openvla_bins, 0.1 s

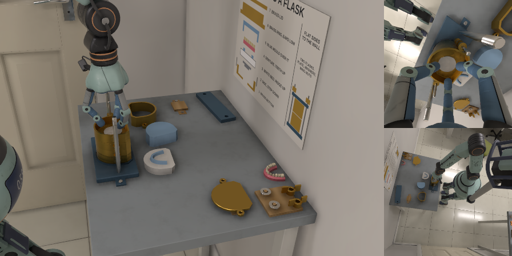R -190 -21 954, 1 84 54, 95 -17 25, 37, tips 0 -27 147, 23 13 146, -23 13 147. Base. Camera 605, 3 -85 -53

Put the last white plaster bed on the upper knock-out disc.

128 123 125 128 128 128 68 128 128 128 128 128 128 128 128 128 128 128 128
